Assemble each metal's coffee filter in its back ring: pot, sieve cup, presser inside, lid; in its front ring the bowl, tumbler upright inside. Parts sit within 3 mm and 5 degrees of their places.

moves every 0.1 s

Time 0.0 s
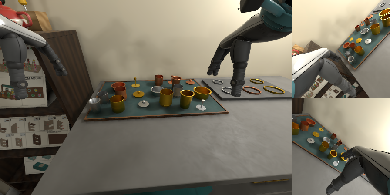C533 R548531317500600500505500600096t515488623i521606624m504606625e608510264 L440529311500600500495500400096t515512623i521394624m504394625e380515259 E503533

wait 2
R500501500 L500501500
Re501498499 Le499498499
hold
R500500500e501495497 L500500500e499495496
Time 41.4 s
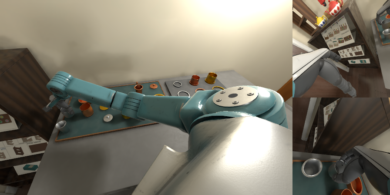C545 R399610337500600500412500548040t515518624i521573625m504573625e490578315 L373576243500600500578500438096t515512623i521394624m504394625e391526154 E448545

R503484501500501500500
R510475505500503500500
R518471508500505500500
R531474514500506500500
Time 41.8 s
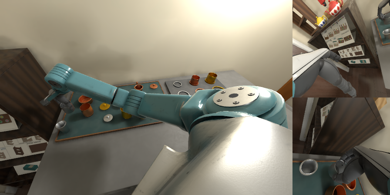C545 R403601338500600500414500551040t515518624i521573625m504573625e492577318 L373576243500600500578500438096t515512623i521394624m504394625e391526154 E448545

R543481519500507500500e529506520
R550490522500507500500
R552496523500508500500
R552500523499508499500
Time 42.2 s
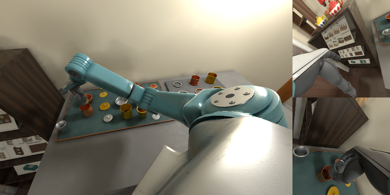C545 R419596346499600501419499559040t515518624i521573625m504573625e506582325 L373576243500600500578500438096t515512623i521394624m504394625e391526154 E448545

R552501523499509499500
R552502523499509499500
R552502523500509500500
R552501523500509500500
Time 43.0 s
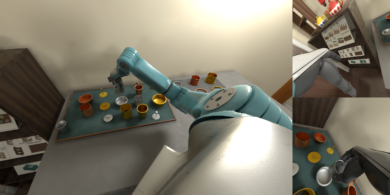C545 R465597366498600500438499579040t515518624i521573625m504573625e541586330 L373576243500600500578500438096t515512623i521394624m504394625e391526154 E448545

R552501523500510500500
R551501523500510500500
R551501523500510500500
R552501522500510499500
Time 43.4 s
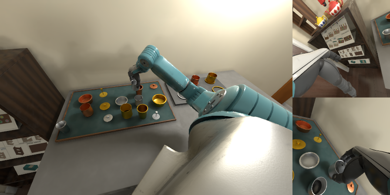C545 R486597375497600500450499587040t515518624i521573625m504573625e558584327 L373576243500600500578500438096t515512623i521394624m504394625e391526154 E448545

R552501522499509499500
R551501523500509500500
R551501523500510500500
R552501523500510500500
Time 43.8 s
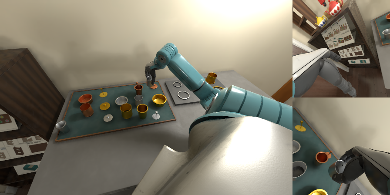C545 R505598383497600500461499592040t515518624i521573625m504573625e570583322 L373576243500600500578500438096t515512623i521394624m504394625e391526154 E448545

R552500522500509499500
R551501523500509499500
R551501523500509500500
R552502522500508500500
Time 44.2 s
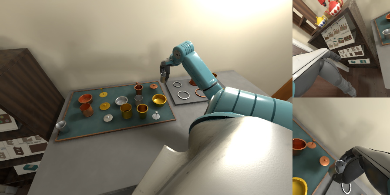C545 R529598394497600500475499597040t515518624i521573625m504573625e576583318 L373576243500600500578500438096t515512623i521394624m504394625e391526154 E448545

R551503522500508499500
R547509521500507499500
R542516519500507500500
R530523513500506500500
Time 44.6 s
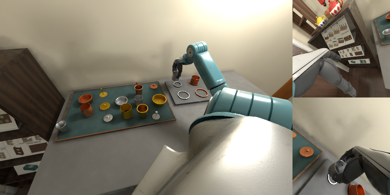C545 R549602402496600499485500599040t515518624i521573625m504573625e578582317 L373576243500600500578500438096t515512623i521394624m504394625e391526154 E448545

R517526507500504499500
R507523503501502499500
R502516500
R500508500
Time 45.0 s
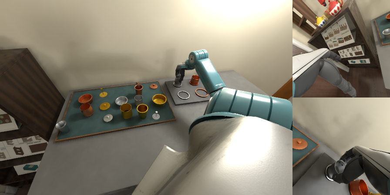C545 R554611404497600500489500599040t515518624i521573625m504573625e578585314 L373576243500600500578500438096t515512623i521394624m504394625e391526154 E448545

R499503500
hold
hold
hold
R500501500
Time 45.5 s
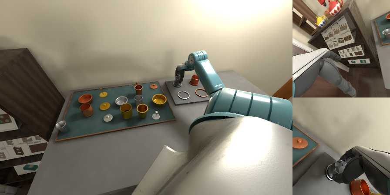C545 R554612404497600500489499599040t515518624i521573625m504573625e578585314 L373576243500600500578500438096t515512623i521394624m504394625e391526154 E448545

R500503501
R500504501
R500505501
R500505500
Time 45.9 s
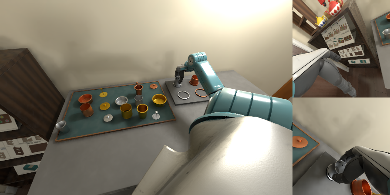C545 R554614405497600500489499599040t515518624i521573625m504573625e578585314 L373576243500600500578500438096t515512623i521394624m504394625e391526154 E448545

R500505500
R500504500
R500505500
R500505500
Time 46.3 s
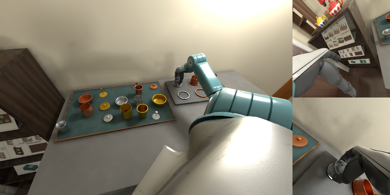C545 R554615405497600500489499599040t515518624i521573625m504573625e577586314 L373576243500600500578500438096t515512623i521394624m504394625e391526154 E448545

hold
hold
hold
R500500500500498500500t501508499i500494499m500498500
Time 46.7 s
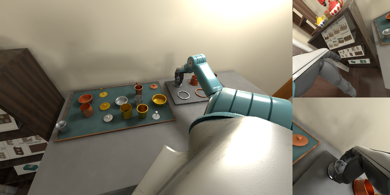C545 R554616405497600500489499599040t515518624i521573625m504573625e577586313 L373576243500600500578500438096t515512623i521394624m504394625e391526154 E448545

R500500500500497500500t499500500i500499500m500499500
R500500500500497500500t500499500i500501500m500501500
Rt500498500i500502500m500502500
R500500499t500498500i500502500m500503500
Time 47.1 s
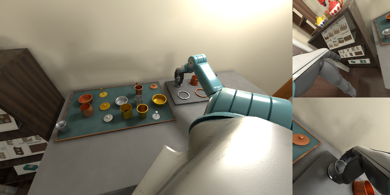C545 R554616405497600500485499599044t515516624i521576625m504575625e578586313 L373576243500600500578500438096t515512623i521394624m504394625e391526154 E448545

R500499499t500497500i500502500m500503500
R500492500t500493500i500508500m500508500
R499484500t500488500i500513500m500513500
R493477495500498500500t501489500i500513500m500513500
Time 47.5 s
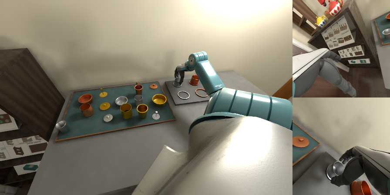C545 R554612404497600500485499599063t514507625i521586626m504585625e578585314 L373576243500600500578500438096t515512623i521394624m504394625e391526154 E448545

R485475488500496500500
R472481478499493500500
R462490470499491500500
R456496466500488500500
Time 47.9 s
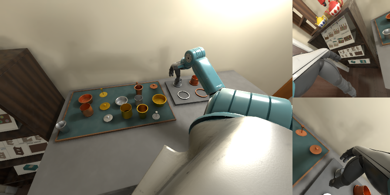C545 R541605395497600500474499597074t515502625i521591626m504591625e579585313 L373576243500600500578500438096t515512623i521394624m504394625e391526154 E448545

R455496465500487500500
R455496464500486500500
R455497464499486500500
R455497465499486500500
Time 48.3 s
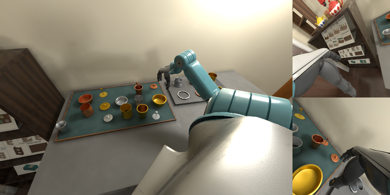C545 R522603380498600500456499590074t515502625i521591626m504591625e577588311 L373576243500600500578500438096t515512623i521394624m504394625e391526154 E448545

R455496465499485500500
R455495465500485500500
R456496465500485500500
R456496465500485500500
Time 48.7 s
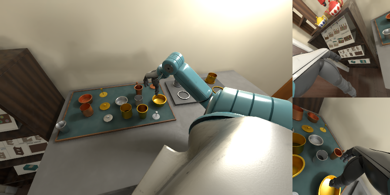C545 R504602365499600500438500578074t515502625i521591626m504591625e574589313 L373576243500600500578500438096t515512623i521394624m504394625e391526154 E448545

R455496465500486500500
R455496465500486500500
R456496466499487500500
R457495467499488500500
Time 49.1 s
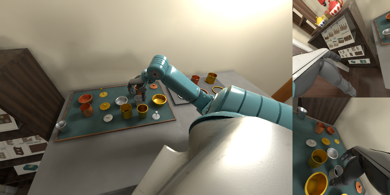C545 R485600351500600500424500565074t515502625i521591626m504591625e566588320 L373576243500600500578500438096t515512623i521394624m504394625e391526154 E448545

R460497469500489500500
R467502474500491501500
R475508480499494501500
R486512489499496501500
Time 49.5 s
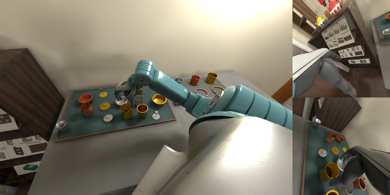C545 R473601341500600499417500556074t515502625i521591626m504591625e556590323 L373576243500600500578500438096t515512623i521394624m504394625e391526154 E448545

R495512496
R500508499
R500503500
hold
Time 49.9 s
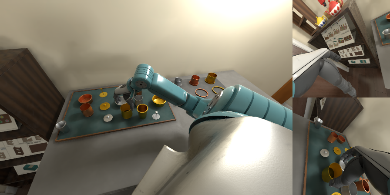C545 R472604341500600499417500555074t515502625i521591626m504591625e556591322 L373576243500600500578500438096t515512623i521394624m504394625e391526154 E448545

hold
hold
R500506501t500505500i500496500m501495500
R501513501
R501517501501500499500i500496500m500495500
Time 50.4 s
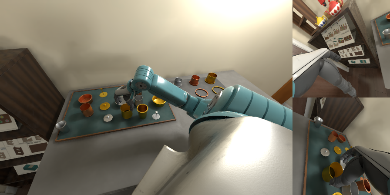C545 R472606341500600499417500555070t515504625i521589625m504589625e557592320 L373576243500600500578500438096t515512623i521394624m504394625e391526154 E448545

R500517501t500504500i500496500m500495500
R499515500t500504500i500495500m500495500
R500511499t500504500m500495500
R500506500t500504500i500495500m500495500
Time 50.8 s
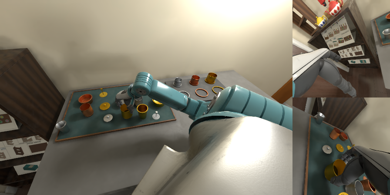C545 R472613341500600500417500555058t516510625i521583625m504582625e558593318 L373576243500600500578500438096t515512623i521394624m504394625e391526154 E448545

Rt500504500i500495500m500495500
R500500500t500504500i500495500m500495500
Rt499499500i500495500m500500499
Rt500505500i500497500m500498500
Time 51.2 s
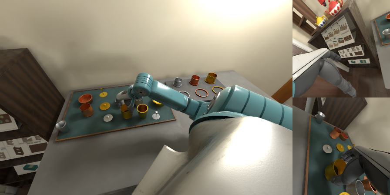C545 R472613341500600500417500555054t515510625i521579626m504579625e559593318 L373576243500600500578500438096t515512623i521394624m504394625e391526154 E448545

Rt500512499i500495499m500497499
Rt501518498i500492499m500495499
Rm500495499
R500497500t501517498i500489499m500493499
R500493500
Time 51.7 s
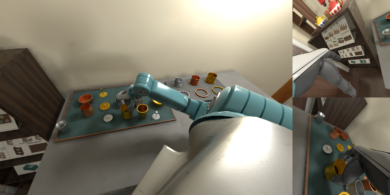C545 R472613341500600500417500555051t516512624i521579626m504579625e559593318 L373576243500600500578500438096t515512623i521394624m504394625e391526154 E448545

R500487500
R500484500500501500500t501517498
R500483500
R500486500
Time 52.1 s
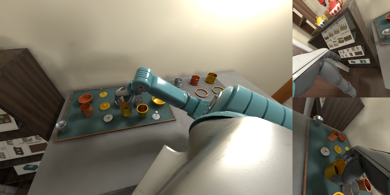C545 R472607341500600500417500556051t516512624i521578626m504578626e557592320 L373576243500600500578500438096t515512623i521394624m504394625e391526154 E448545

R500492500
hold
R500499500
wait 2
R501492501
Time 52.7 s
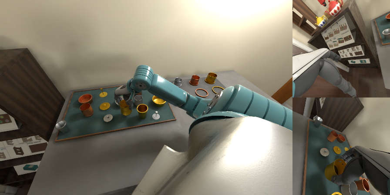C545 R472605341500600500417500556051t516512624i521578626m504578626e556591321 L373576243500600500578500438096t515512623i521394624m504394625e391526154 E448545

R502483501500502500500
R507472504500504500500
R515466508500506500500
R528467514500509500500
